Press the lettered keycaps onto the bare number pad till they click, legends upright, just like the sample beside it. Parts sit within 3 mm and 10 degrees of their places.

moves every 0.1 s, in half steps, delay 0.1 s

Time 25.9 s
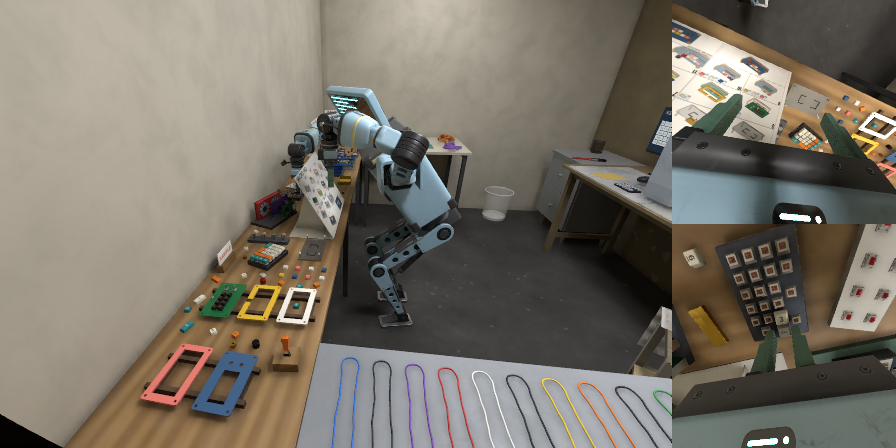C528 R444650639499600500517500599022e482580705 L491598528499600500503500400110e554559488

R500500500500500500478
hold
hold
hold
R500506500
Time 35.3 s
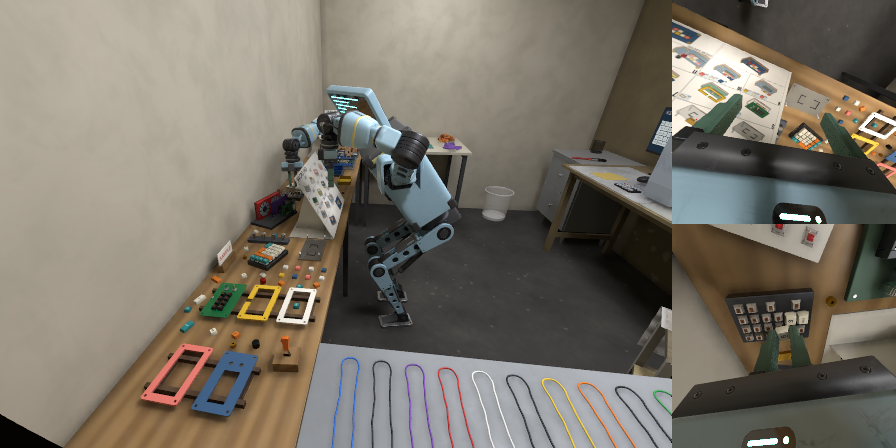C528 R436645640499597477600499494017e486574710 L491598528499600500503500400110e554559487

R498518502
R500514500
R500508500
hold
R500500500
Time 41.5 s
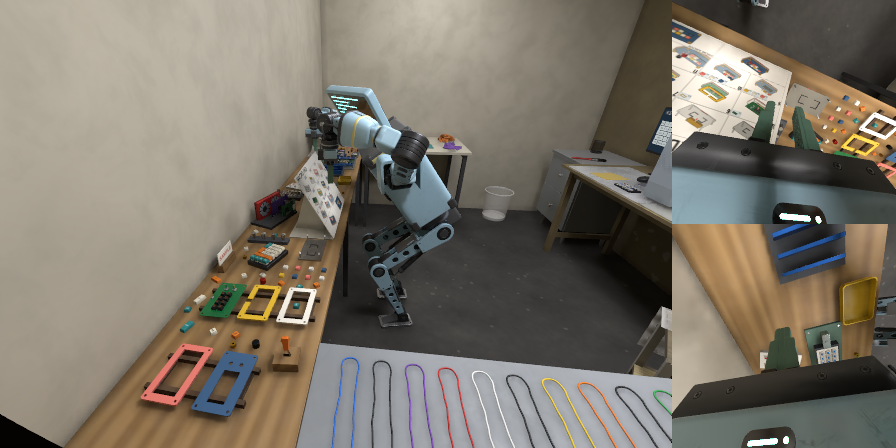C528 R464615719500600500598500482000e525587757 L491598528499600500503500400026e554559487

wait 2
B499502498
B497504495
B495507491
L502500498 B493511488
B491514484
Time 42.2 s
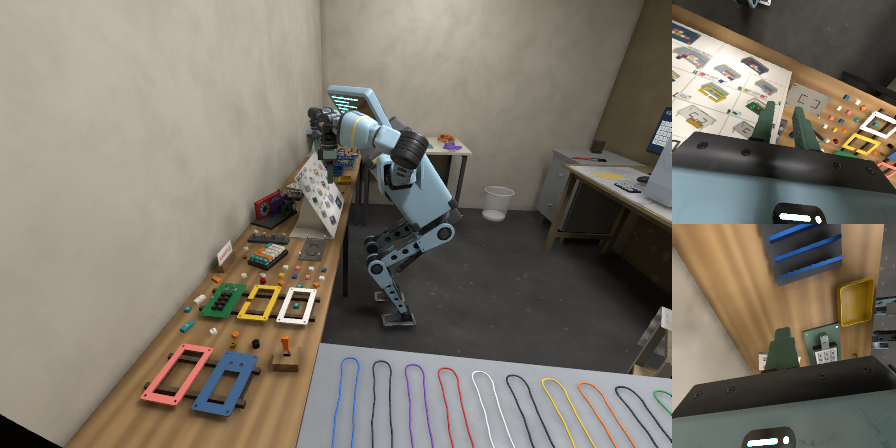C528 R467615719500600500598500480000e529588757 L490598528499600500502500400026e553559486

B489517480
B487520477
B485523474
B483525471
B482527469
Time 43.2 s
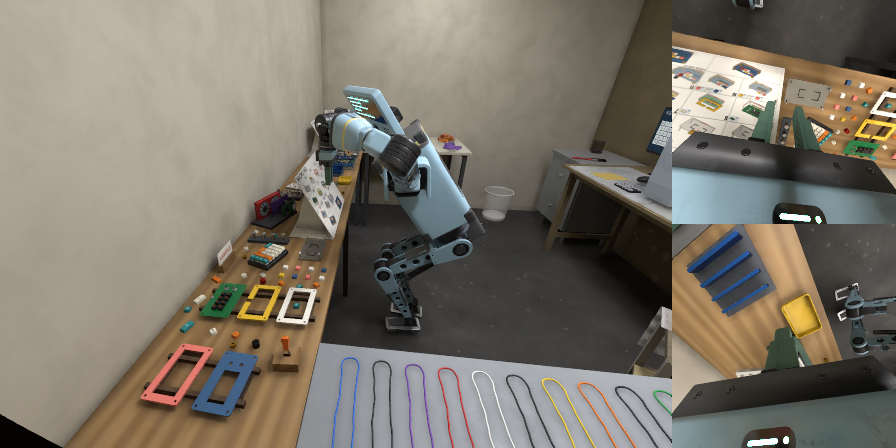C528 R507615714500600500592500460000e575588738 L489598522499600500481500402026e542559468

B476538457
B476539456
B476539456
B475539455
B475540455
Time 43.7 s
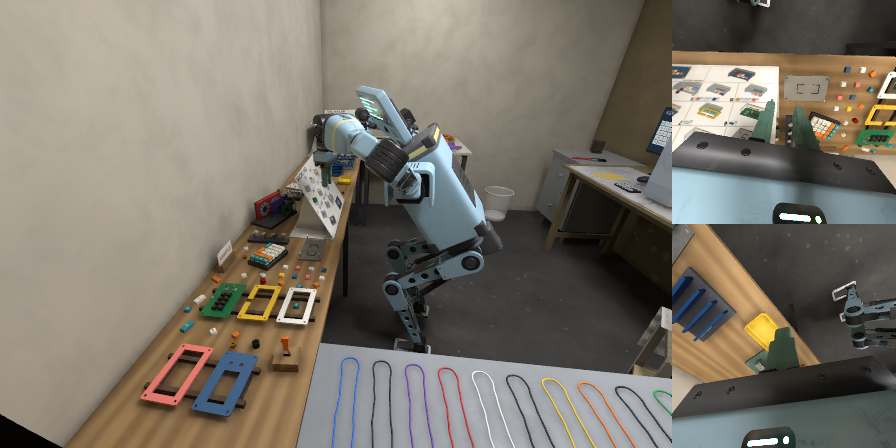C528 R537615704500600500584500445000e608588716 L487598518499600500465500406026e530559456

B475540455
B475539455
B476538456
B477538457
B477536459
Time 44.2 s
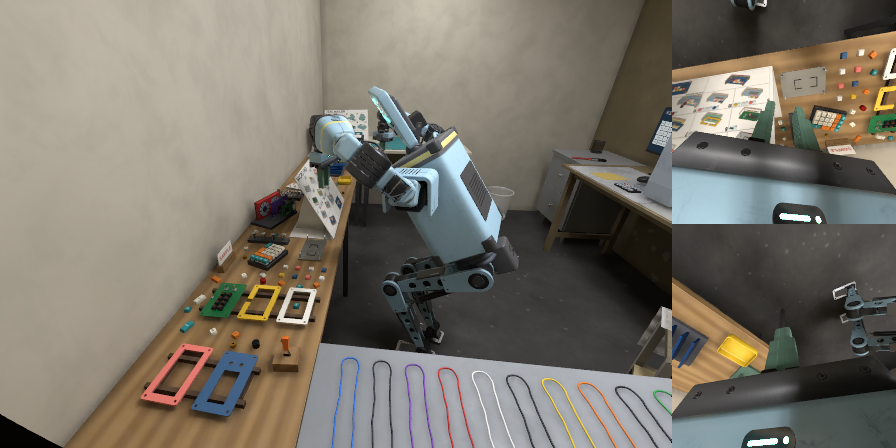C528 R566615689500600500573500431000e638588689 L485598515499600500449500414026e516559446

B478535460
B479533462
B480531464
B481529467
B483527469
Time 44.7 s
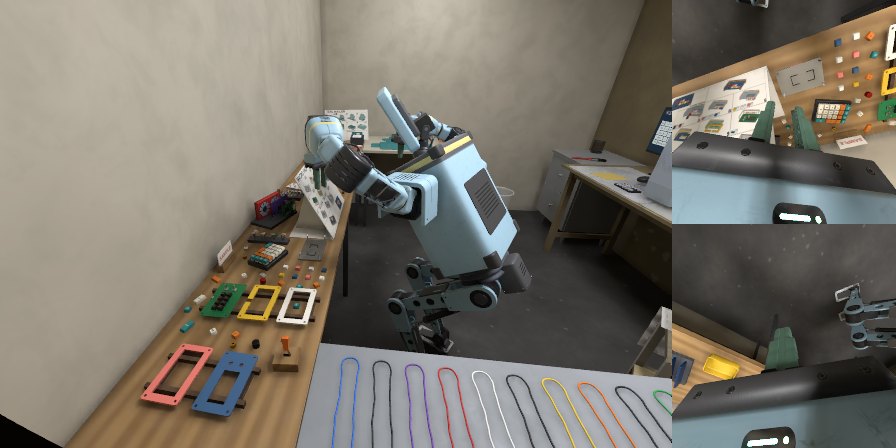C528 R588615672500600500562500421000e659588661 L482598512499600501436500423026e502559439

B485524472
B486521475
B487519478
B489516481
B491513485
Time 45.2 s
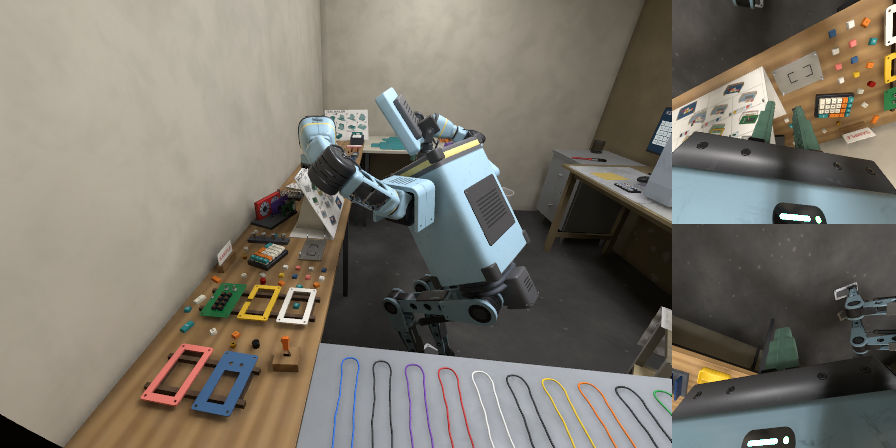C528 R602615659500600500553500415000e672588640 L479598510499600501429500430026e492559436

B494510489
B496507492
B498504495
hold
hold
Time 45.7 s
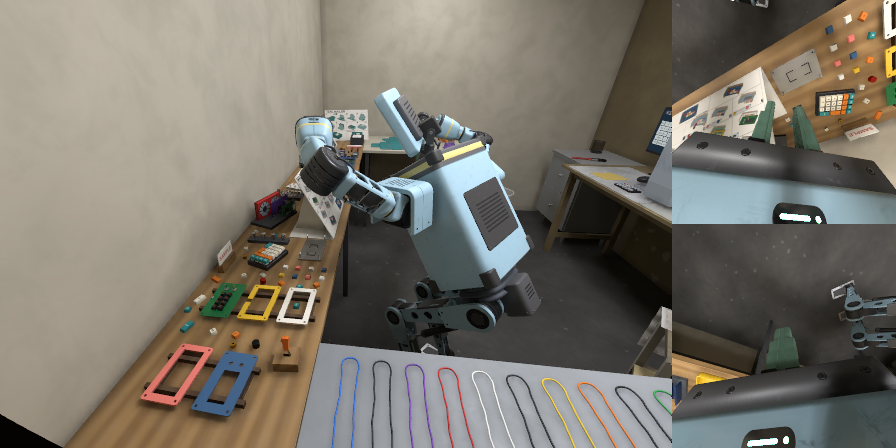C528 R607615653500600500550500413000e676588631 L478598510499600501426500433026e488559435

hold
hold
hold
L480496499500492500500
L456496497500480500500
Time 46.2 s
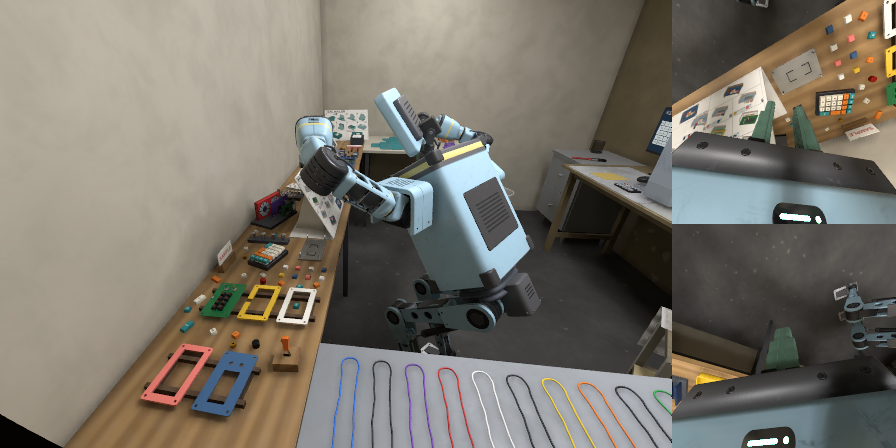C528 R607615653500600500550500413000e676588631 L478598510499600501426500433026e488559435

L430518494500468500500
L409544493498460500500
L401560492498458500500
L401564492500458502500
L403566494500458502500
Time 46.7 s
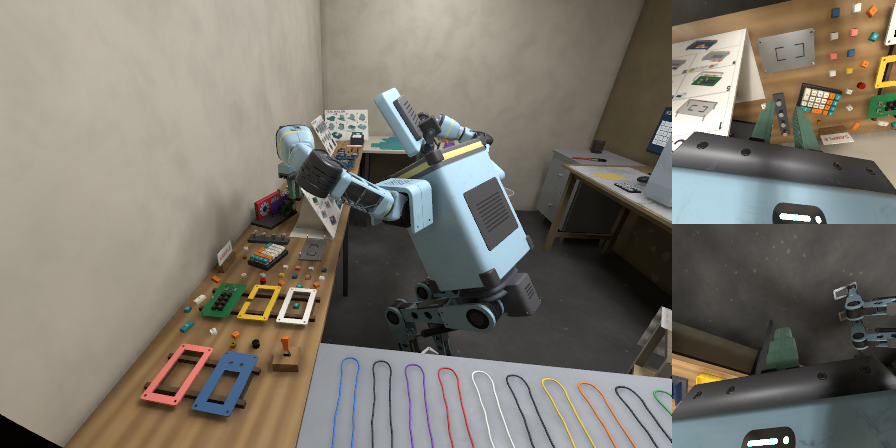C528 R607615653500600500550500413000e676588631 L456607508500600500453500412026e485562437

L405568493500458502500
L407572493500460502500
L407572493500460502500
L409574493500460502500
L409576493500460502500
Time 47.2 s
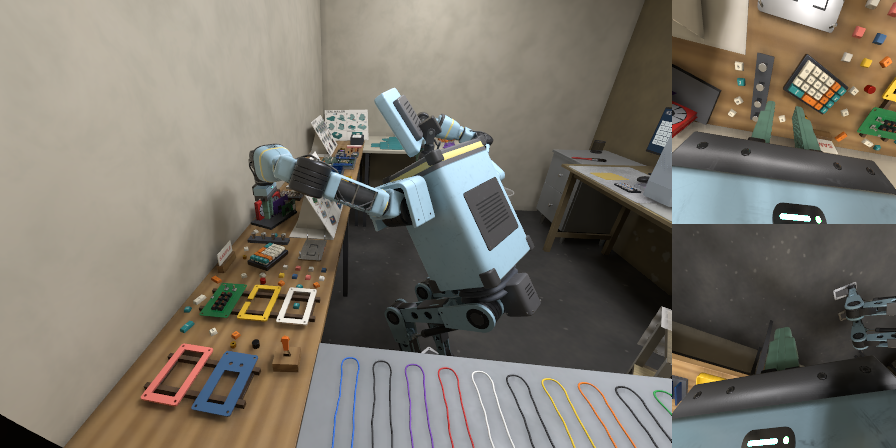C528 R607615653500600500550500413000e676588631 L430626506500600500491500400026e478567445

L411578493500462502500
L418578495500464502500
L434570498500472502500
L452560499500480502500
L472542500500488502500
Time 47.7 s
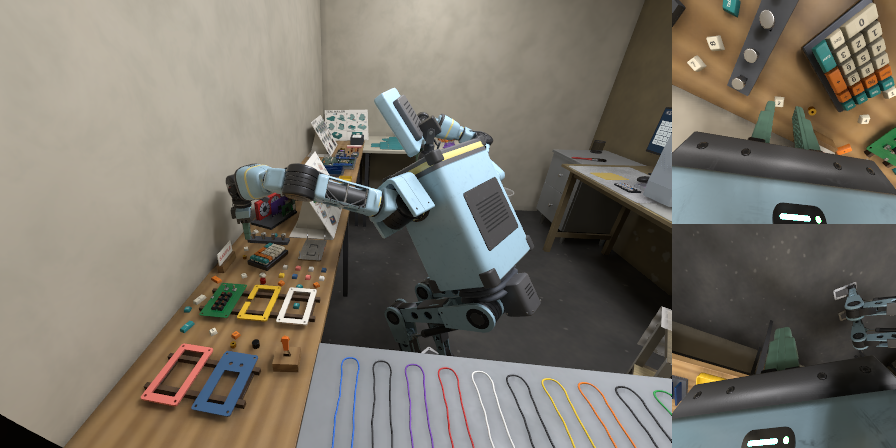C528 R607615653500600500550500413000e676588631 L409646505501600499523499403026e470576460

L486528499502492502500
L494516500
L498508500
hold
hold
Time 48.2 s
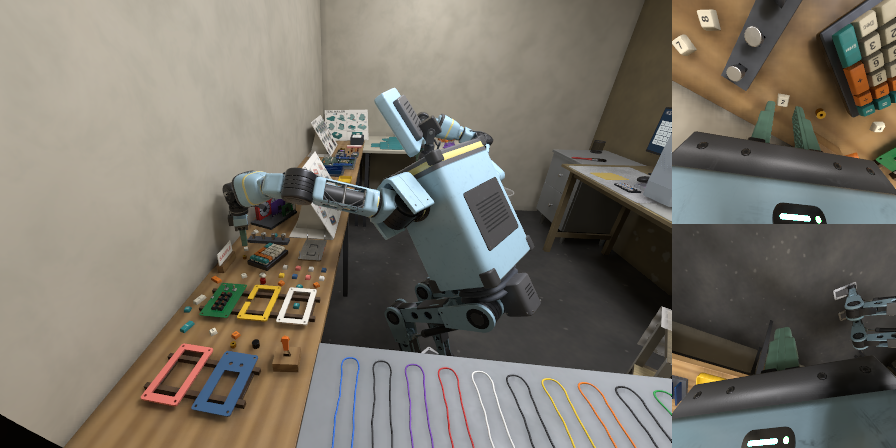C528 R607615653500600500550500413000e676588631 L406652505500600500528500404026e468580463

hold
L500498500500520500500
L500496502500542500500
L500496502500564498500
L500498502498580498500
L500500502500588500500
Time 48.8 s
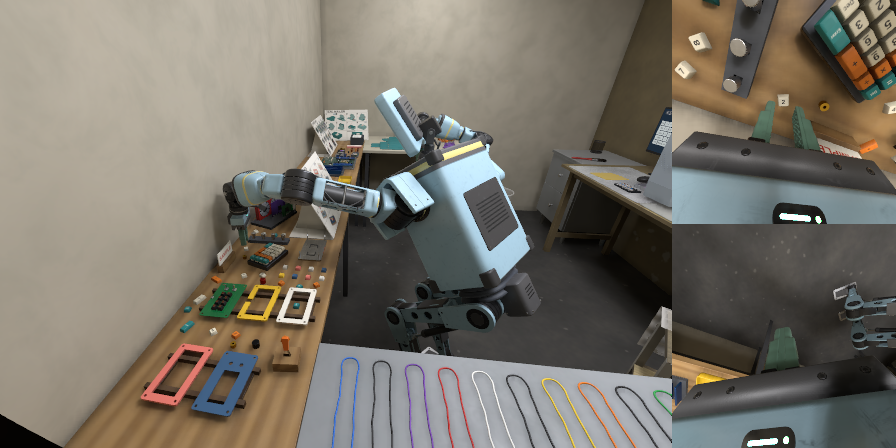C528 R607615653500600500550500413000e676588631 L406651505500600500498500400026e468581463

L500500502500590500500
L500500502500590500500
L500500502500588498500
L500502500500574498500
L500502500500558500500
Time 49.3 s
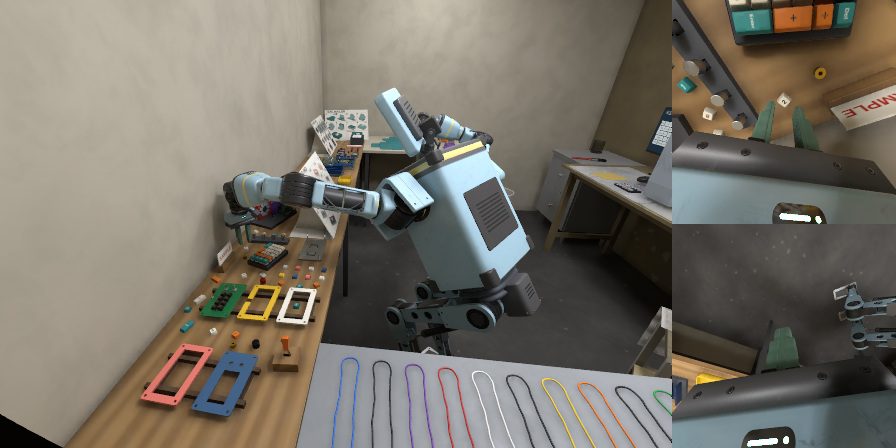C528 R607615653500600500550500413000e676588631 L406651505500600500424500435026e467583461

L500502502500540500500
L502504502500524500500
L500504502500514500500
L500502500
hold
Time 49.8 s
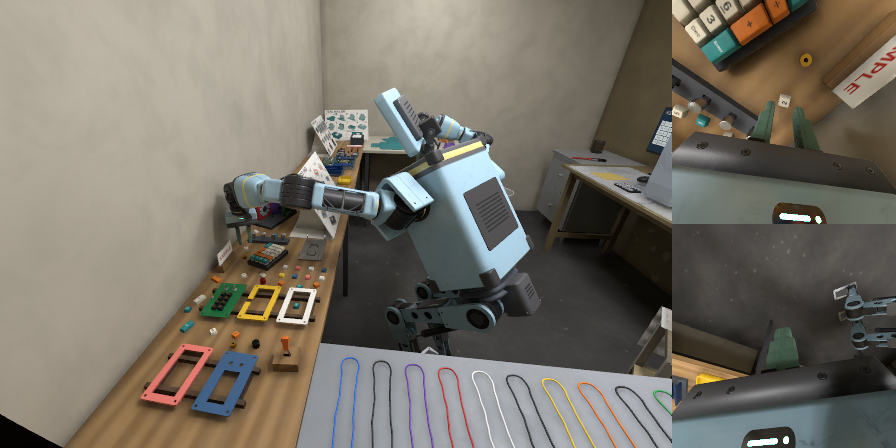C528 R607615653500600500550500413000e676588631 L406652506500600500406500465026e467584461

L500500500500500500500
hold
hold
L500516498500502500500
L500532498500504500500
L500532498
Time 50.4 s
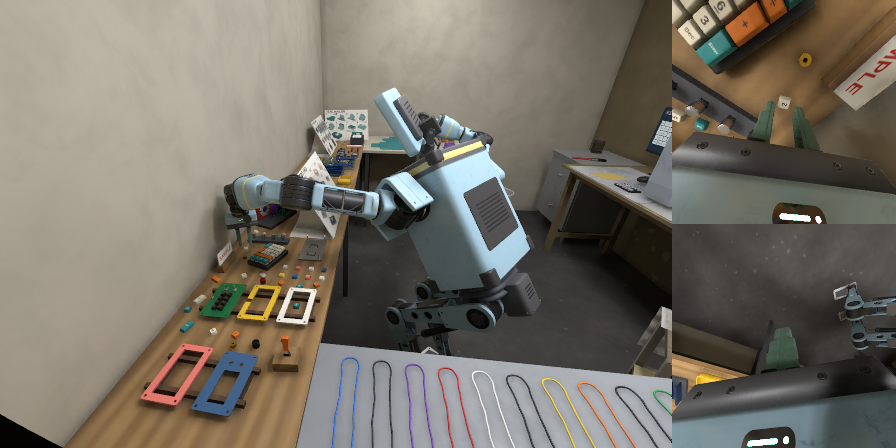C528 R607615653500600500550500413000e676588631 L406655505500600500405500467026e467585461

L500522500
L500512500
hold
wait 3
L500502500
L500504500
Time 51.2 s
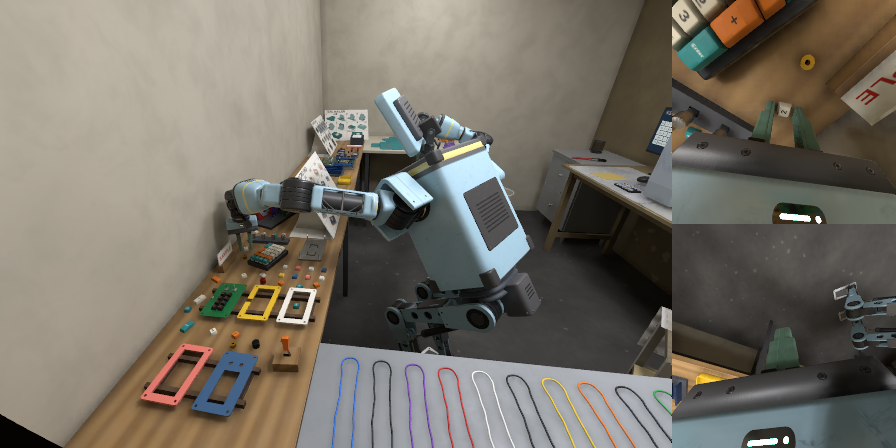C528 R607615653500600500550500413000e676588631 L406659505500600500405500468026e466587461

L500504500
L500504500
L500504500
L500500500
hold
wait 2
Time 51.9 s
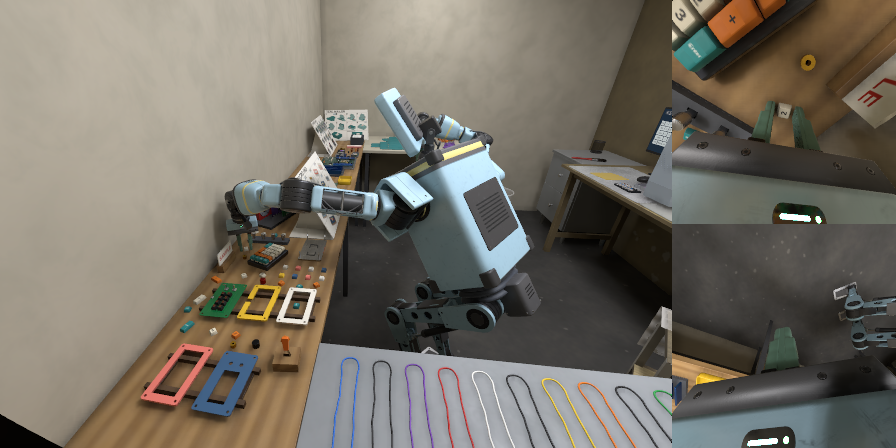C528 R607615653500600500550500413000e676588631 L406660505500600500405500468026e466587461

hold
hold
L500500500500500500474
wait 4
L500494500
L500482500
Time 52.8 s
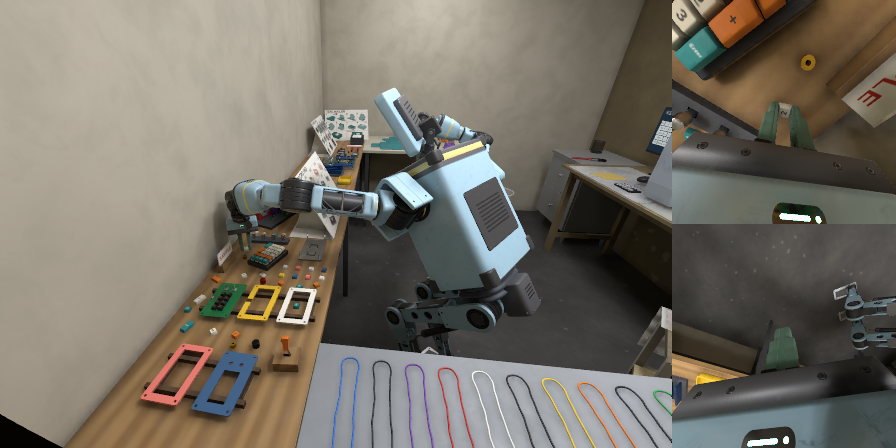C528 R607615653500600500550500413000e676588631 L406659505500600500405500468017e466587461

L510464499500494500500
L526452499500484500500
L550450497500468500500
L576456496500452500500
L590466497500442500500
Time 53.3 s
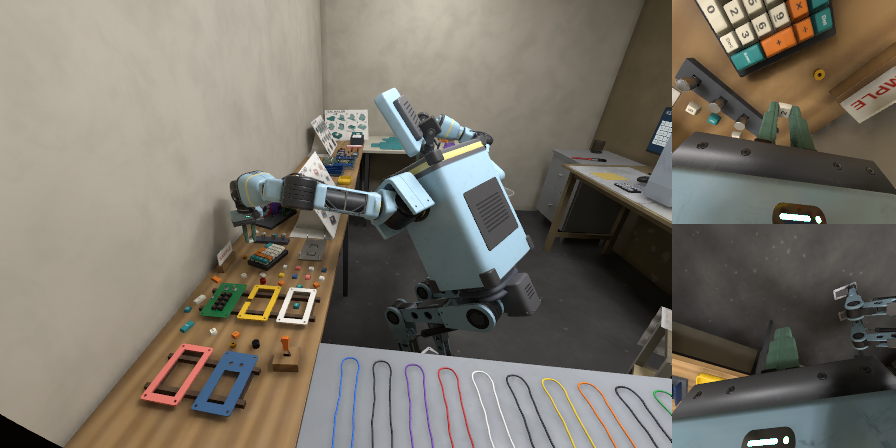C528 R607615653500600500550500413000e676588631 L414649505499600500413499451017e469582455

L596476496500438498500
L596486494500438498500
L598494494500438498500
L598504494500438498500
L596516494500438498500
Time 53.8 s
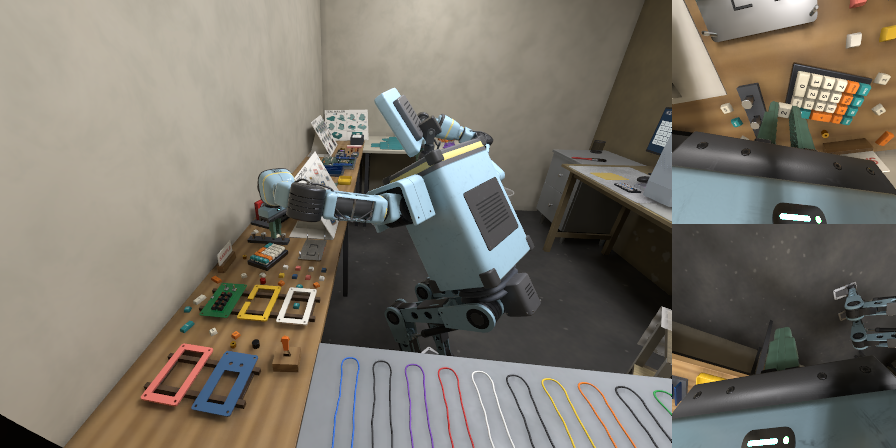C528 R607615653500600500550500413000e676588631 L440644504499600500454500411017e475581437

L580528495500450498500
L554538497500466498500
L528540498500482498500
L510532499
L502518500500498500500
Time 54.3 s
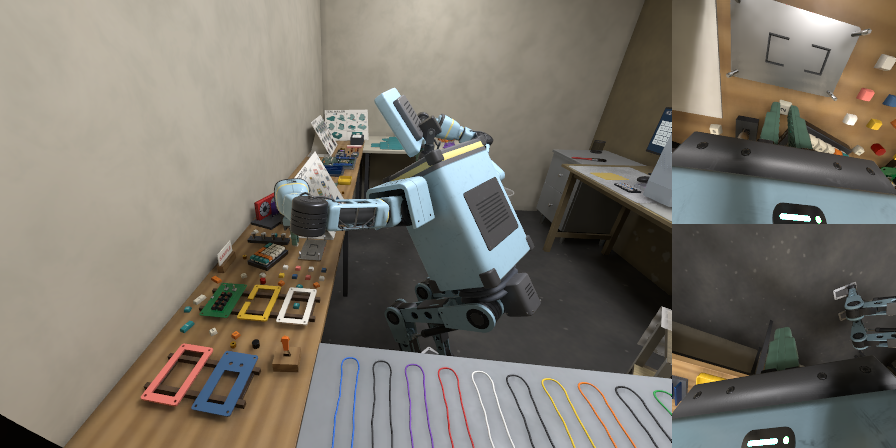C528 R607615653500600500550500413000e676588631 L456652503500600500486500401001e477588430

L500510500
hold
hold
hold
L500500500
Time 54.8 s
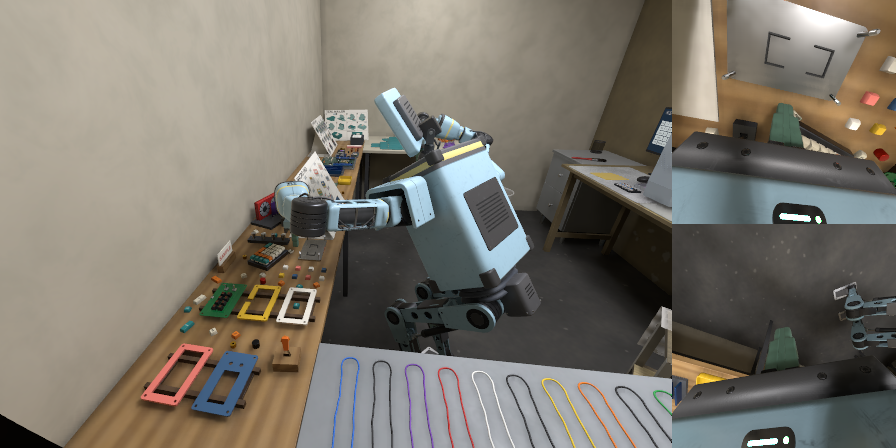C528 R607615653500600500550500413000e676588631 L456654503500600500487500401000e477588430

hold
L498496500500494502528
L494484496500480504500
L490474493498460508500
L485472487499440510500
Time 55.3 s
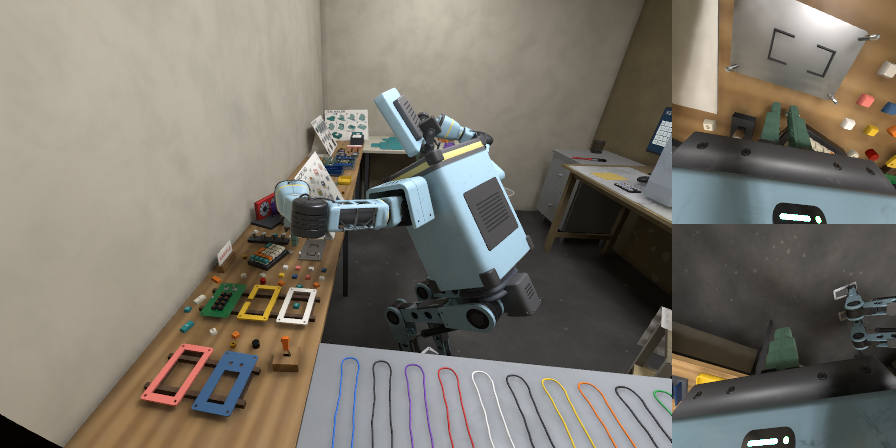C528 R607615653500600500550500413000e676588631 L455652502498600500498500400019e478589429

L483476485497426510500
L483486483496422508500
L487496487496426508500
L494504494494438506500
L498508500494454506500
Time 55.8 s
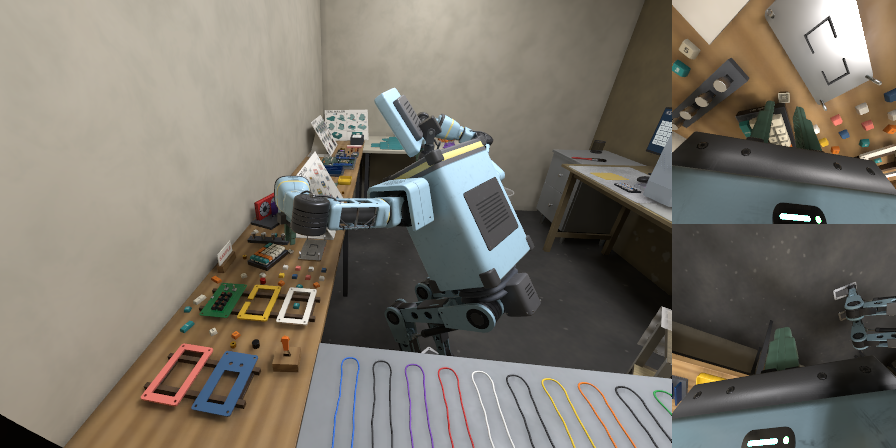C528 R607615653500600500550500413000e676588631 L451648499492599494561500421028e478586429

L500510504494470506500
L502510504496482504500
L502506502498492502500
hold
hold
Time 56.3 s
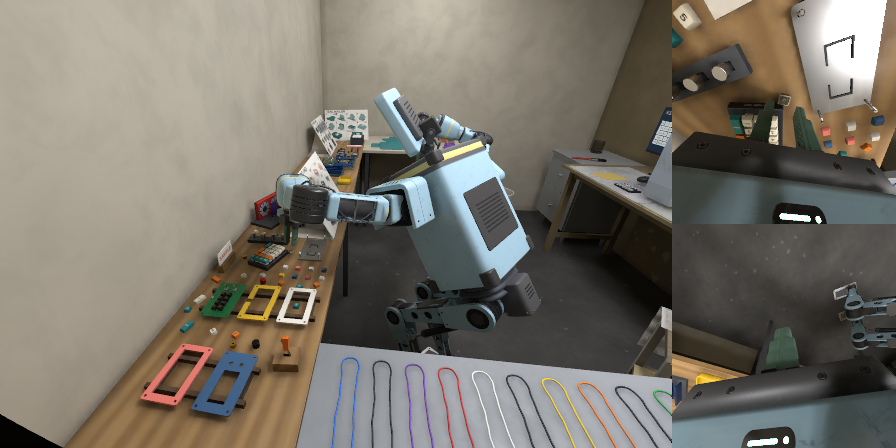C528 R607615653500600500550500413000e676588631 L451650499490599488577500436028e477581433

L500520502
L502538502
L502538500
L500528498
L498516498
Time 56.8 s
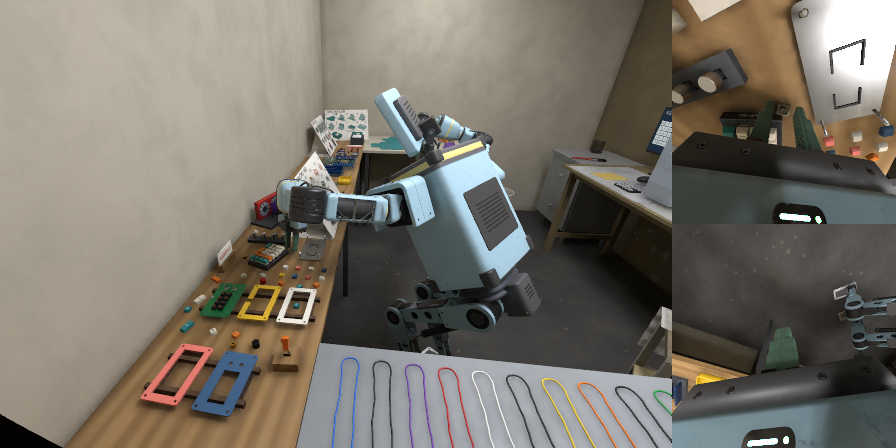C528 R607615653500600500550500413000e676588631 L451656499490599488576500436028e476582435

L500508498
hold
hold
hold
L500500500500500500472
hold
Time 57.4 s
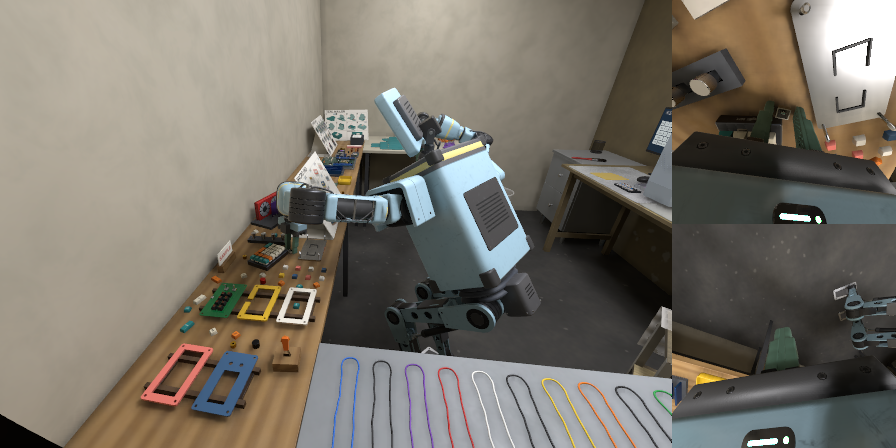C528 R607615653500600500550500413000e676588631 L451659499490599488576500435028e476583435

hold
hold
L500494500
L500484500
L500472498502506500500
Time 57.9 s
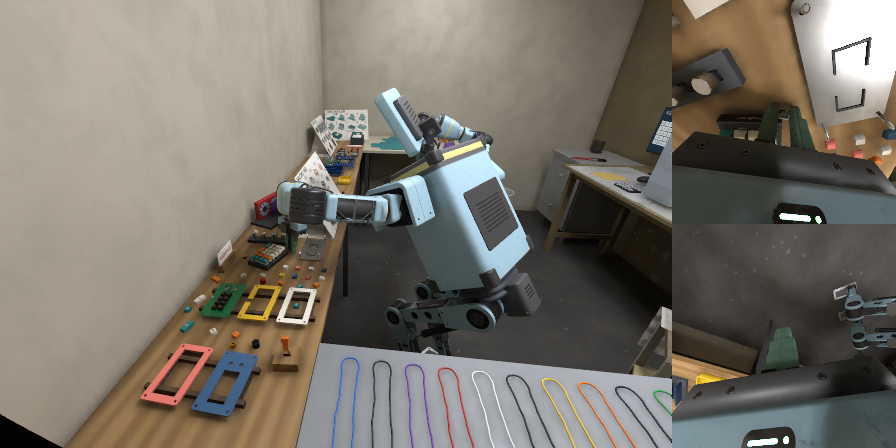C528 R607615653500600500550500413000e676588631 L451658499490599488576500435017e476582434

L500462496504520498500
L501460490504538494500
L503464486504556494500e512550461
L505474482504566494500e512574459
L503484476502570498500
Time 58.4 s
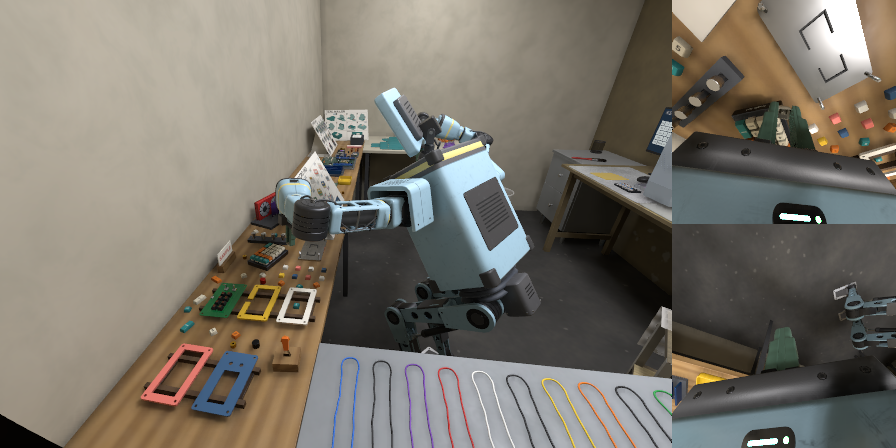C528 R607615653500600500550500413000e676588631 L452648497490599495550500413017e479589427

L500496468498568502500e513632475
L500510462498562506500e521628485
L499522456498554506500e533600480
L500534458496540506500e539570474
L498540466498524504500e535538476
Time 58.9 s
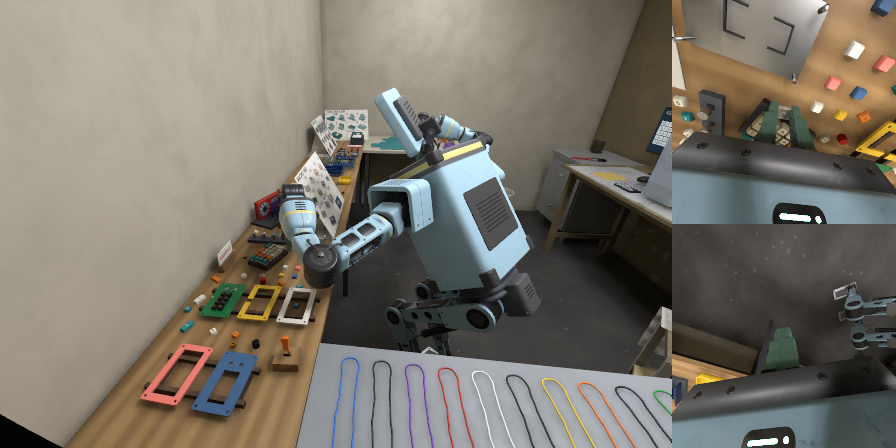C528 R607615653500600500550500413000e676588631 L452650487486599502494501400017e485621419

L499540482498510502500e523512481
L500532494e511502489
L500518500e506502494
L500508500
hold
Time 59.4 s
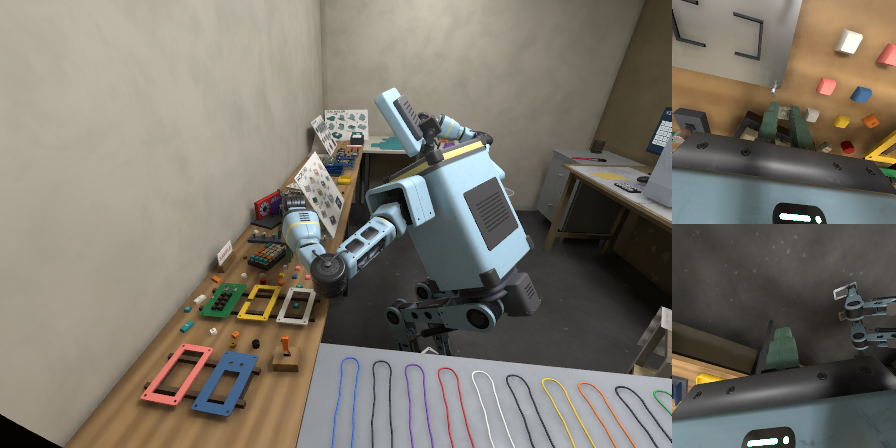C528 R607615653500600500550500413000e676588631 L451658483485599502487500401017e490626415

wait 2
L500502500
L500504500
L500506500
L500506500
L500506500
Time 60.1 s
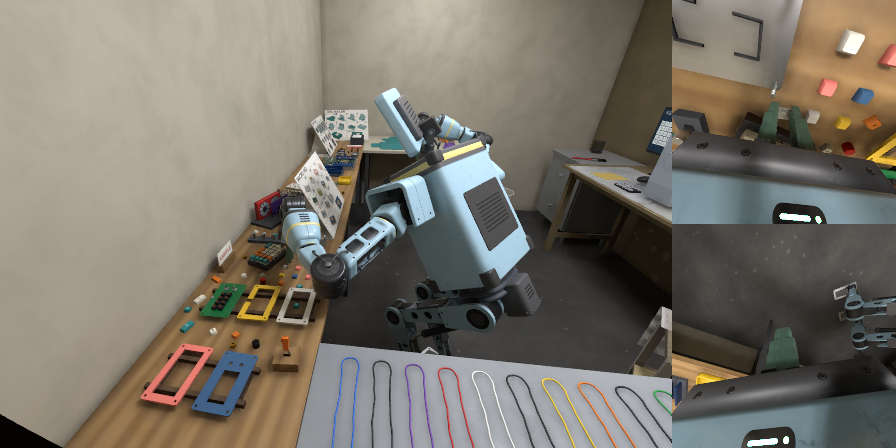C528 R607615653500600500550500413000e676588631 L451659483485599502487500401017e490627415

L500500500
hold
hold
hold
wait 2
L500500500500500500511
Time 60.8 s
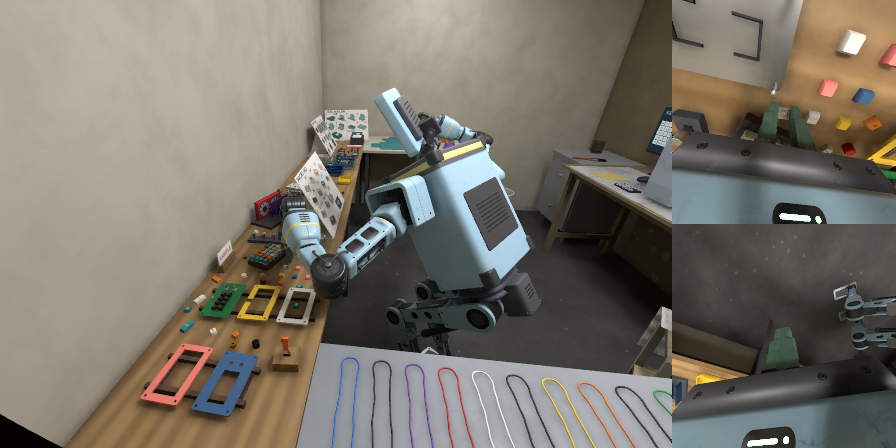C528 R607615653500600500550500413000e676588631 L451659483485599502487500401017e490627415

hold
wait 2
L502498500
L502486500502502500500
L502476500
L504470500e494482500
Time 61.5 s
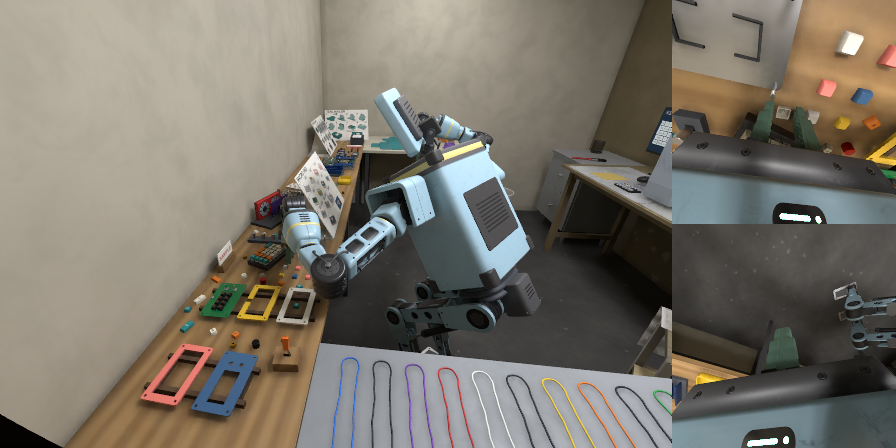C528 R607615653500600500550500413000e676588631 L452657483485599502486500401028e490627415

L504470500e494472496
L502478500
L502488500
L500494500
hold
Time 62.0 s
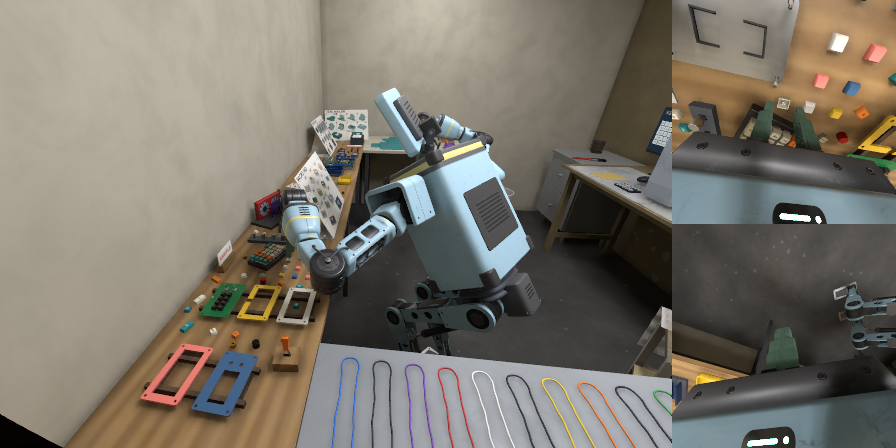C528 R607615653500600500550500413000e676588631 L453651483485599503486501401028e489623415

hold
L500498500500498498500
L500488498500488492500
L498478496499474482500
L496478492500458470500
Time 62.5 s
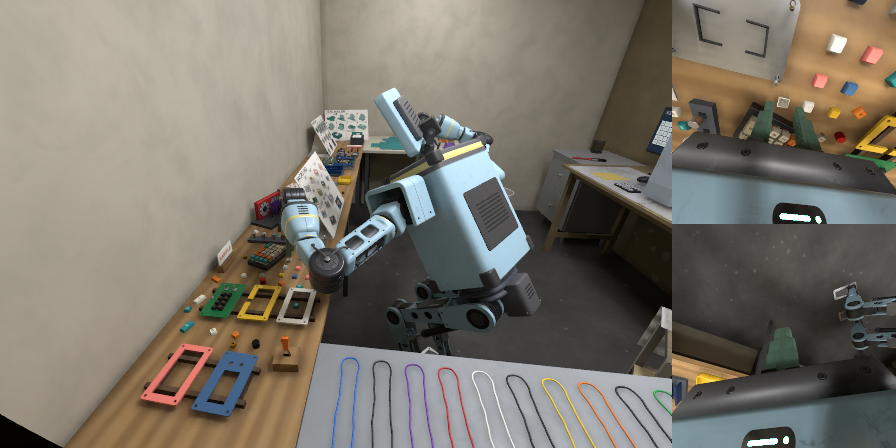C528 R607615653500600500550500413000e676588631 L453650483486599502488501401028e488621415

L495482490502446460500
L497488490507440455500
L497492490514440457500
L495496488518440461500
L495500490522440463500
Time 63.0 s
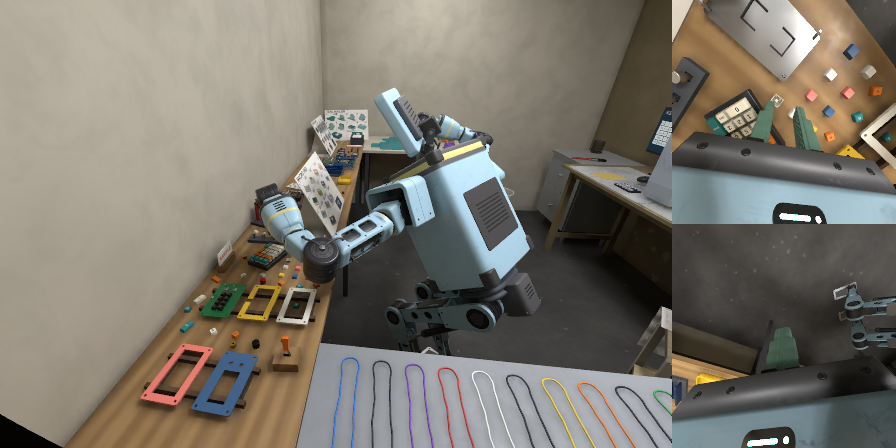C528 R607615653500600500550500413000e676588631 L452645481522597510539501408028e485616418

L497504490526442466500e529540480
L497506490528444470500e537540476
L497506488530446472500e547548473
L495508490533446476500e557560475
L495514490535446482500e567574480
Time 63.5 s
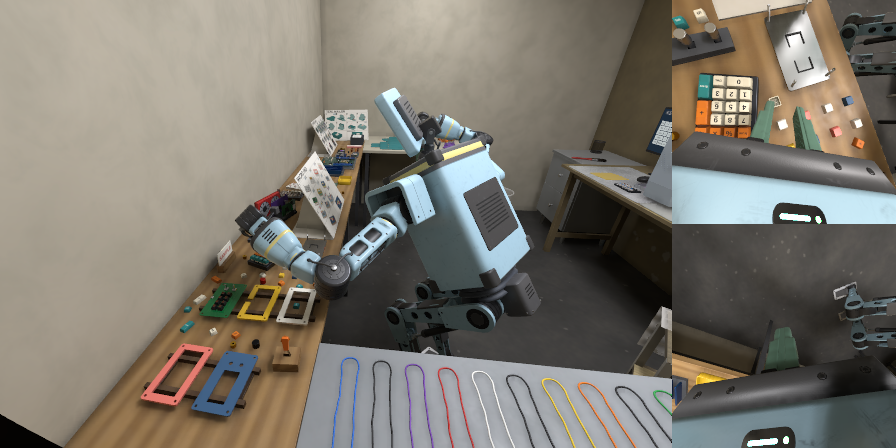C528 R607615653500600500550500413000e676588631 L451646478535579551582501443028e494628412

L497516490535448486500
L498516492529456490500
L498514498524468495500
L498514502516478497500
L500512502510488499500
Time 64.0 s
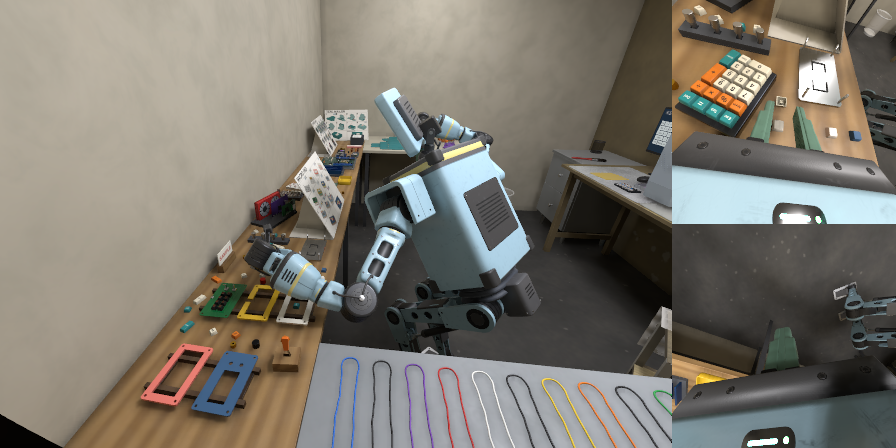C528 R607615653500600500550500413000e676588631 L450650476514555582599500483028e511646409

L500508502504494500500
L500504504502498500500
hold
hold
hold
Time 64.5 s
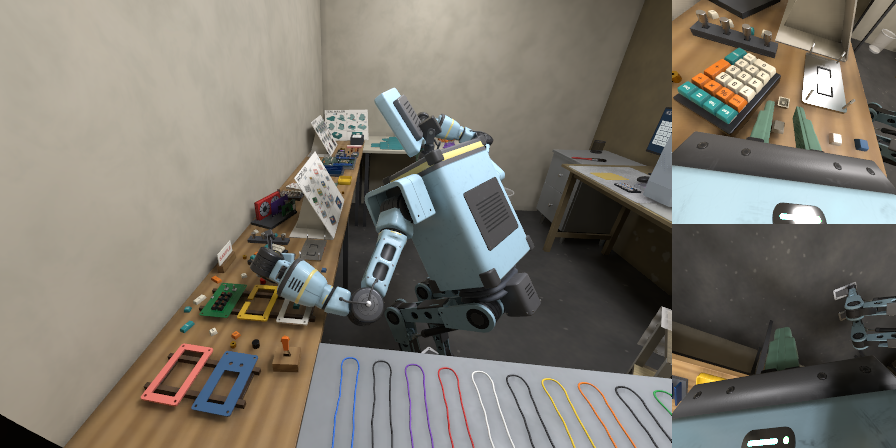C528 R607615653500600500550500413000e676588631 L450652476509551586599500489028e515650410

Le502490492
Le505474480
Le504460472
L500502498e504454472
Le504454474
